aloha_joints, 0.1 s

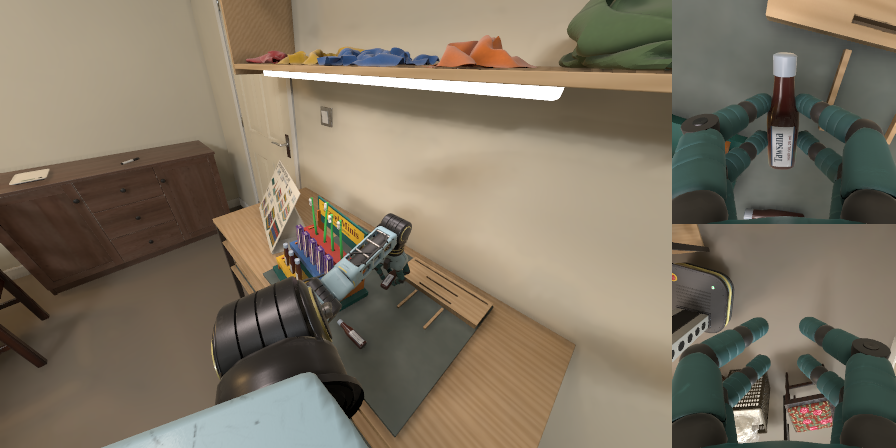R joints 21 115 -20 97 113 -89 72, 365 -526 361, 1 -2 -100, 28 -96 2, 24, tips 19 -20 131, 19 20 131, -19 20 131, -19 -20 131. L joints 14 37 19 78 27 -94 99, 451 559 94, 15 9 -98, 54 -84 0, 16, tips 19 16 130, 19 -17 131, -19 -20 131, -19 18 130. Torso joints 754. Base. Head 70 34. Camera 83 84 693, 28 78 -56, 94 -34 0
[0.237, 0.641, 0.337, 1.366, 0.479, -1.646, 1.729, 0.14, 0.019, 0.016, 0.130, 0.019, -0.017, 0.131, -0.019, -0.020, 0.131, -0.019, 0.018, 0.130, 0.364, 2.010, -0.348, 1.698, 1.967, -1.553, 1.264, 0.21, 0.019, -0.020, 0.131, 0.019, 0.020, 0.131, -0.019, 0.020, 0.131, -0.019, -0.020, 0.131, 0.754, 0.000, 0.000, 0.000, 1.225, 0.595]

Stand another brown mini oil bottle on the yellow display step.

[-0.024, 0.575, 0.485, 1.749, 0.523, -1.626, 1.701, 0.01, 0.019, 0.004, 0.126, 0.019, 0.003, 0.122, -0.019, 0.000, 0.123, -0.019, -0.002, 0.122, 0.366, 2.010, -0.349, 1.699, 1.966, -1.552, 1.264, 0.22, 0.019, -0.020, 0.131, 0.019, 0.020, 0.131, -0.019, 0.020, 0.131, -0.019, -0.021, 0.131, 0.754, 0.000, 0.000, 0.000, 1.224, 0.595]
